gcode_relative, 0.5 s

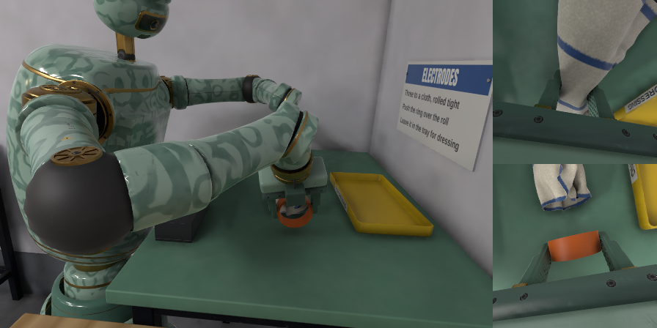R 509 -169 914, 14 53 -84, 98 3 18, 67. L 499 19 899, 2 -35 -93, 100 4 1, 35. Base. Camera 446 -752 1184, -5 95 -30, 100 6 3

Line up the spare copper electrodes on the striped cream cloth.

T1 G91 G1 X0.0 Y0.0 Z0.0 A0.0 B0.0 C0.0 S51.5
T2 G91 G1 X0.0 Y0.4 Z0.6 A0.0 B0.0 C0.0 S14.5
